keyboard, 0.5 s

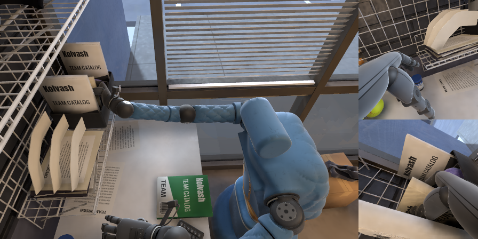R -417 613 750, -97 -23 -3, -7 17 98, 16, tips 16 29 123, 25 61 125, 6 62 124, -14 62 121. L -169 744 238, -33 85 41, 94 33 7, 96, tips 17 13 122, 29 -106 123, 6 -107 125, -18 -107 121. Camera 1758, 0 74 67, 100 0 0

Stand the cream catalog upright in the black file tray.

R> f3 x15
